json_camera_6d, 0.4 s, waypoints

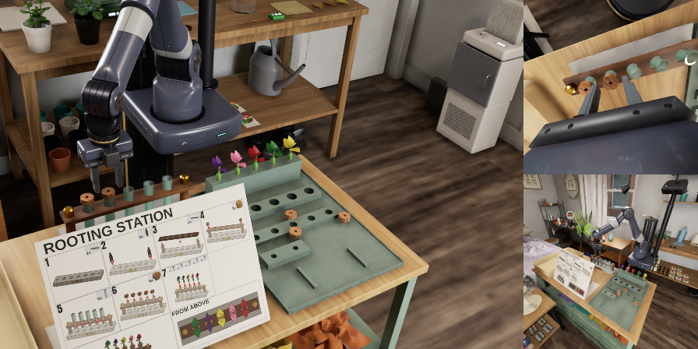R -352 21 1429, -9 80 59, 84 -26 48, 42. Base. Camera 1019, 8 -81 -58
{"arm": {"position": [-0.352, 0.021, 1.429], "rotation": [-0.533, -0.540, 0.651, 0.841, -0.257, 0.476], "gripper": 0.042}, "base": [0.000, 0.000, 0.000]}

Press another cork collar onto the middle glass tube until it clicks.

{"arm": {"position": [-0.315, -0.033, 1.397], "rotation": [-0.532, -0.548, 0.646, 0.842, -0.260, 0.473], "gripper": 0.042}, "base": [0.000, 0.000, 0.001]}
